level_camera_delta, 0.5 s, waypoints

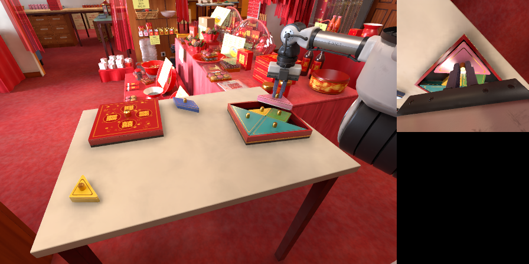R 318 359 718, 0 100 0, 94 0 -35, 14. Base. Camera 441, -1 61 79, 100 1 0

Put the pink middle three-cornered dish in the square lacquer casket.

R500525500500500500486 B500500500
